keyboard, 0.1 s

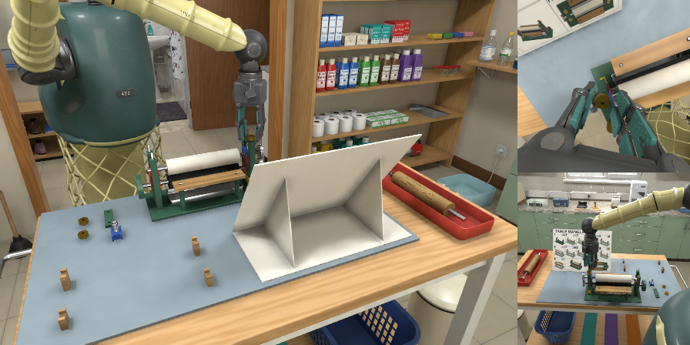R -21 371 963, 0 100 1, -97 0 26, 36. Base. Camera 1439, 0 46 89, 100 0 0

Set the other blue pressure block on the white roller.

> a13 r5 s9 q1
